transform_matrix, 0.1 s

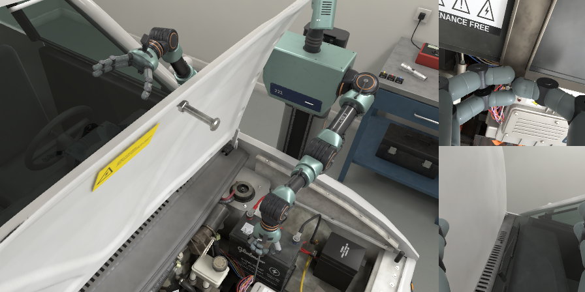R 796 -277 1475, 98 16 -7, 17 -95 26, 126, tips 0 -75 146, 12 74 147, -12 74 147. L 700 177 909, 8 -1 -100, -22 98 -2, 0, tips 0 9 129, 12 -6 129, -12 -4 128. Camera 1393 377 2059, -63 -36 -69, -53 84 5
right matrix: 0.022 0.175 0.984 0.796 0.270 -0.949 0.163 -0.277 0.963 0.262 -0.068 1.475; gripper: 0.126; thumb: 0.000 -0.075 0.146; index: 0.012 0.074 0.147; middle: -0.012 0.074 0.147
left matrix: -0.973 -0.219 0.076 0.700 -0.221 0.975 -0.006 0.177 -0.073 -0.023 -0.997 0.909; gripper: 0.000; thumb: 0.000 0.009 0.129; index: 0.012 -0.006 0.129; middle: -0.012 -0.004 0.128

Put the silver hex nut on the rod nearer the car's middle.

right matrix: 0.022 0.175 0.984 0.797 0.269 -0.949 0.163 -0.277 0.963 0.261 -0.068 1.474
left matrix: -0.965 0.251 0.074 0.701 0.251 0.968 -0.005 0.174 -0.073 0.014 -0.997 0.908; thumb: 0.000 0.008 0.128; index: 0.012 -0.005 0.129; middle: -0.012 -0.006 0.130
